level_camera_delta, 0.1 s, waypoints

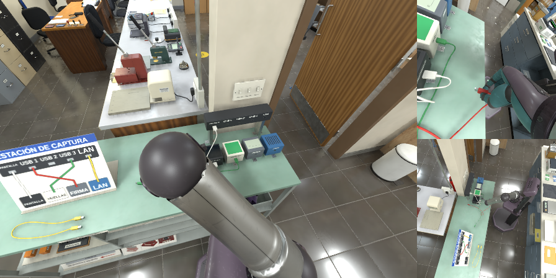R 28 738 330, -11 99 9, 97 12 -20, 0, tips 16 37 123, 16 55 125, 7 45 63, -10 43 56, -22 42 51. Base. Camera 1684, 0 77 64, 100 0 0

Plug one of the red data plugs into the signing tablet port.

R561498519477516526500t504525489i505476488m500500500r500500500l501499500 B500500500
